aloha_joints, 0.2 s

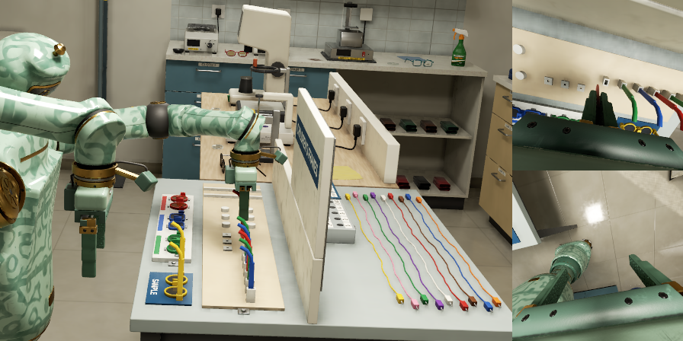R joints 34 139 -12 131 164 -91 45, 287 -380 227, 0 0 -100, 0 -100 0, 110. L joints 101 36 -82 86 130 -120 92, 558 197 105, 3 0 -100, 1 -100 0, 7. Torso joints 289. Base. Camera 439 -1661 751, 7 96 -28, 100 -6 6
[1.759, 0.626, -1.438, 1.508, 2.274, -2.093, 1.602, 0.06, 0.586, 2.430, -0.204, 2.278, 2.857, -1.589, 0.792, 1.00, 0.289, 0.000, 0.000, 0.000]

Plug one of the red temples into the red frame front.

[1.755, 0.781, -1.428, 1.599, 2.298, -2.112, 1.550, 0.00, 0.586, 2.428, -0.206, 2.278, 2.855, -1.589, 0.791, 1.00, 0.289, 0.000, 0.000, 0.000]
